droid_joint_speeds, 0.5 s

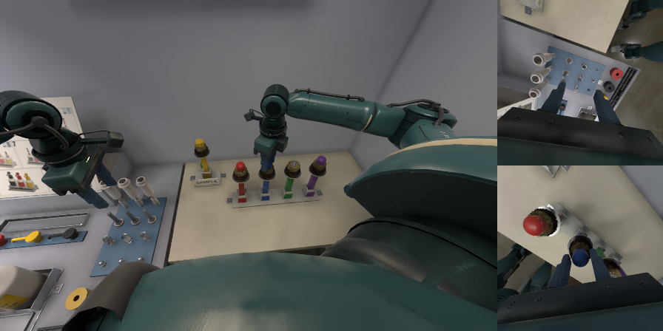R joints 58 65 -63 114 77 -93 -161, 406 -302 202, 0 0 -100, 45 -89 0, 36. L joints 103 30 -107 93 -80 79 -49, 486 119 259, 0 0 -100, -94 34 0, 54. Torso joints 492. Base. Head -31 47. Camera 97 -41 619, 58 -35 -73, -52 -85 0

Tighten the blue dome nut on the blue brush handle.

[-0.02, -0.01, 0.04, 0.00, -0.01, -0.02, 1.72, 0.84, 0.00, 0.00, 0.00, 0.00, 0.00, 0.00, 0.00, 0.51, -0.002, 0.000, 0.000, 0.000, 0.00, 0.00]
